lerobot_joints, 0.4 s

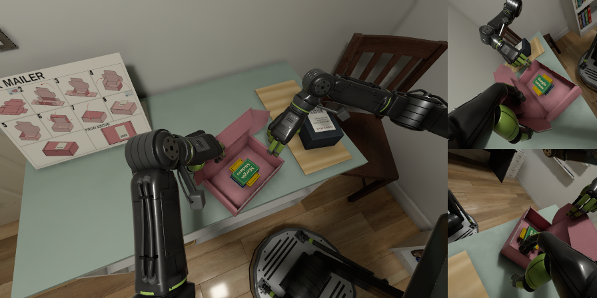R joints 43 38 -44 95 82 -81 -51, 450 -142 889, 1 -4 -100, -1 100 -4, 52, tips 15 14 125, 24 80 125, 6 81 125, -9 40 66, -22 39 60. L joints 64 29 -49 79 85 -85 -61, 540 109 986, 18 3 -98, 14 99 6, 54, tips 12 -13 124, 24 -82 126, 7 -82 125, -10 -40 61, -21 -40 55. Torso joints 451. Base. Camera 344 233 1471, 35 -35 -87, -71 -71 0
{"right_j1.pos": 43.2, "right_j2.pos": 38.0, "right_j3.pos": -43.9, "right_j4.pos": 95.1, "right_j5.pos": 82.0, "right_j6.pos": -81.0, "right_j7.pos": -51.5, "right_grip.pos": 54, "right_thumb_x.pos": 15.2, "right_thumb_y.pos": 13.6, "right_thumb_z.pos": 124.6, "right_index_x.pos": 23.7, "right_index_y.pos": 79.8, "right_index_z.pos": 125.1, "right_middle_x.pos": 6.2, "right_middle_y.pos": 80.8, "right_middle_z.pos": 125.0, "right_ring_x.pos": -9.5, "right_ring_y.pos": 40.3, "right_ring_z.pos": 66.2, "right_little_x.pos": -21.5, "right_little_y.pos": 39.2, "right_little_z.pos": 59.9, "left_j1.pos": 63.5, "left_j2.pos": 28.5, "left_j3.pos": -49.1, "left_j4.pos": 79.5, "left_j5.pos": 85.1, "left_j6.pos": -85.1, "left_j7.pos": -61.2, "left_grip.pos": 56, "left_thumb_x.pos": 12.3, "left_thumb_y.pos": -13.0, "left_thumb_z.pos": 124.3, "left_index_x.pos": 23.5, "left_index_y.pos": -82.4, "left_index_z.pos": 125.7, "left_middle_x.pos": 6.9, "left_middle_y.pos": -81.9, "left_middle_z.pos": 125.3, "left_ring_x.pos": -9.6, "left_ring_y.pos": -40.1, "left_ring_z.pos": 60.7, "left_little_x.pos": -21.2, "left_little_y.pos": -39.9, "left_little_z.pos": 54.8, "t1.pos": 451.4, "forward.pos": 0.0, "left.pos": 0.0, "turn_left.pos": 0.0}

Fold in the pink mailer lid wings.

{"right_j1.pos": 42.8, "right_j2.pos": 37.6, "right_j3.pos": -45.3, "right_j4.pos": 94.4, "right_j5.pos": 79.8, "right_j6.pos": -80.8, "right_j7.pos": -51.3, "right_grip.pos": 59, "right_thumb_x.pos": 15.3, "right_thumb_y.pos": 13.5, "right_thumb_z.pos": 124.6, "right_index_x.pos": 21.7, "right_index_y.pos": 86.6, "right_index_z.pos": 125.7, "right_middle_x.pos": 6.2, "right_middle_y.pos": 83.2, "right_middle_z.pos": 126.3, "right_ring_x.pos": -9.5, "right_ring_y.pos": 40.3, "right_ring_z.pos": 66.3, "right_little_x.pos": -21.3, "right_little_y.pos": 39.6, "right_little_z.pos": 59.6, "left_j1.pos": 62.1, "left_j2.pos": 28.0, "left_j3.pos": -48.6, "left_j4.pos": 82.6, "left_j5.pos": 82.1, "left_j6.pos": -82.1, "left_j7.pos": -45.4, "left_grip.pos": 59, "left_thumb_x.pos": 15.1, "left_thumb_y.pos": -11.8, "left_thumb_z.pos": 124.2, "left_index_x.pos": 23.5, "left_index_y.pos": -83.4, "left_index_z.pos": 125.7, "left_middle_x.pos": 6.0, "left_middle_y.pos": -83.1, "left_middle_z.pos": 125.4, "left_ring_x.pos": -9.5, "left_ring_y.pos": -41.0, "left_ring_z.pos": 63.0, "left_little_x.pos": -21.3, "left_little_y.pos": -39.9, "left_little_z.pos": 57.1, "t1.pos": 450.9, "forward.pos": 0.0, "left.pos": 0.0, "turn_left.pos": 0.0}
